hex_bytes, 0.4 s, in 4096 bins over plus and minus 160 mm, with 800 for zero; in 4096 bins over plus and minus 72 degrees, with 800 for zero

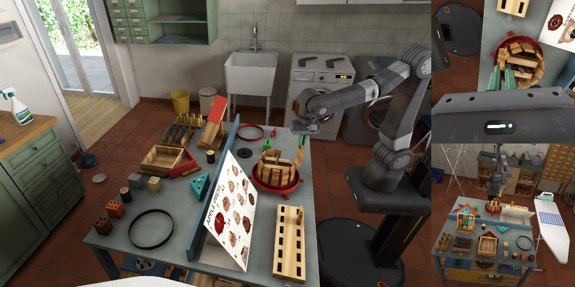R 353 673 885, 0 100 -1, -100 0 -5, 7. Base. Camera 979, -2 59 81, 100 4 0

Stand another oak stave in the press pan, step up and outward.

34674F90F7FB80C6CAFFF800800800
